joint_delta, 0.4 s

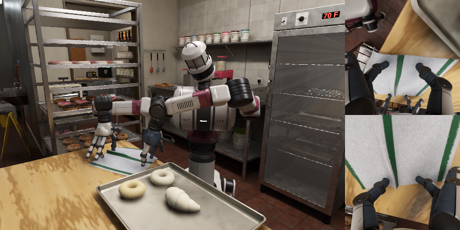R joints 141 102 75 131 -83 -104 49, 384 -444 921, 3 3 -100, 95 -30 2, 59, tips 0 -39 145, 23 100 132, 0 37 147, -23 102 130. L joints 133 -14 77 84 119 61 77, 438 -237 922, -5 -24 -97, 97 -23 0, 60, tips 0 40 145, 23 -100 131, 0 -38 147, -23 -100 131. Torso joints 113. Camera 1336 -10 1350, -96 -13 -24, -13 99 0

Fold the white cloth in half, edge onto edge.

R497499496497500503498501t500500500i500503497m500500500r500500500 L498498498500498498501501t500500500i500497497m500499500r500497497
